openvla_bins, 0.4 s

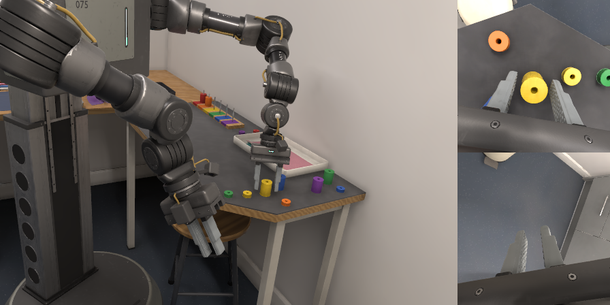R -32 185 759, 39 91 15, 82 -27 -50, 21. L 110 99 1151, -10 98 15, -100 -10 -2, 47. Base. Camera 563, 10 -91 -40

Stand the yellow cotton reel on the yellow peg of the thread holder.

128 128 128 128 128 128 48 128 129 128 128 128 128 58 128 128 128
